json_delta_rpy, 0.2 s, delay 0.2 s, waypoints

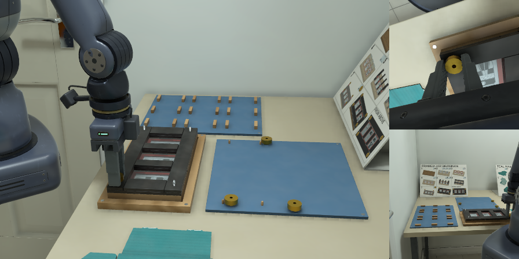R 233 -202 48, 0 1 -100, 59 81 1, 24. Base. Camera -37 -962 480, 46 80 -40, 86 -50 -2

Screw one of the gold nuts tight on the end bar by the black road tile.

{"arm": {"position": {"x": 0.1, "y": -0.2, "z": 0.3}, "rotation": {"roll": 0.0, "pitch": 0.0, "yaw": 12.5}, "grip": 0.27}, "base": {"forward": 0.9, "left": 0.2, "turn_left": 0.0}}
